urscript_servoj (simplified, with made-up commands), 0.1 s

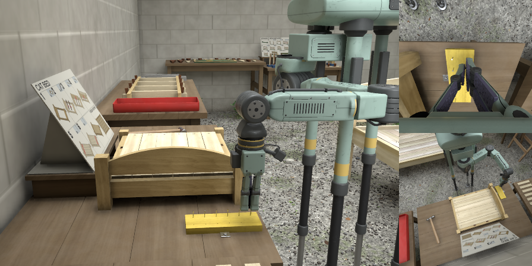R joints -116 91 88 113 -92 -91 3, 457 395 68, 0 0 -100, -1 100 0, 2. Torso joints 598. Base. Camera 645 1261 489, -7 -96 -26, -100 8 -1
servoj([-2.0264, 1.5899, 1.5383, 1.9655, -1.6024, -1.5902, 0.0550])
rq_move(252)
set_torso([0.598])
set_base([0.000, 0.000, 0.0000])

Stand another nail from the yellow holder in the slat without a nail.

servoj([-1.9765, 1.6532, 1.4687, 1.9463, -1.6875, -1.6344, 0.0183])
rq_move(255)
set_torso([0.597])
